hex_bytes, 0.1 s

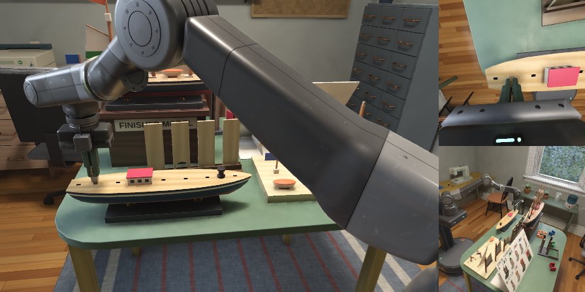R -308 395 654, 0 100 0, 99 0 13, 3. Base. Camera 524, 1 44 90, 100 -2 0

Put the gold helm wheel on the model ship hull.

8017FE82A800800800FFF800800800
